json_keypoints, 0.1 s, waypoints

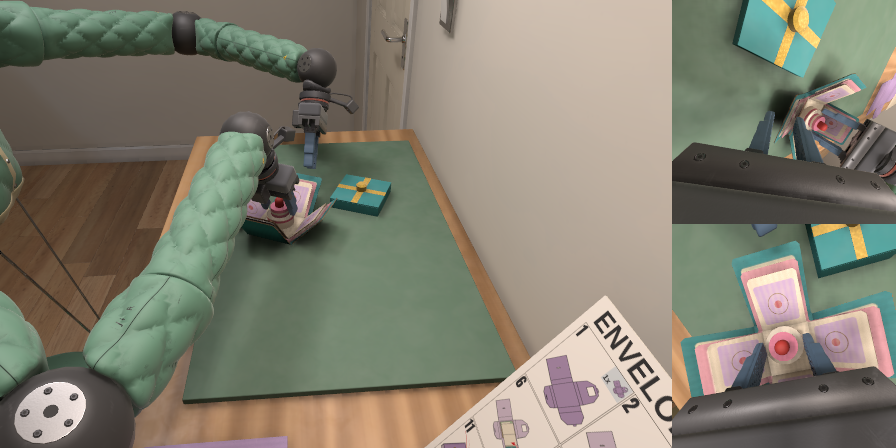R 692 -77 59, 23 35 -91, 84 -55 0, 52. L 777 38 87, -19 -53 -82, -29 -77 57, 28. Base. Camera 641 -875 586, 17 79 -59, 98 -21 0
{"right": {"points": [664.7, -119.4, 167.5, 662.6, -57.4, 58.8, 722.4, -96.8, 58.7]}, "left": {"points": [800.2, 102.5, 186.0, 770.2, 19.9, 100.8, 784.0, 57.0, 73.5]}, "base": [0.0, 0.0, 0.000]}

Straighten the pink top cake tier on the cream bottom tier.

{"right": {"points": [664.3, -119.2, 164.9, 670.3, -62.3, 56.1, 714.1, -91.3, 56.1]}, "left": {"points": [800.0, 102.6, 186.1, 770.1, 20.0, 100.9, 783.9, 57.1, 73.7]}, "base": [0.4, -0.5, 0.000]}
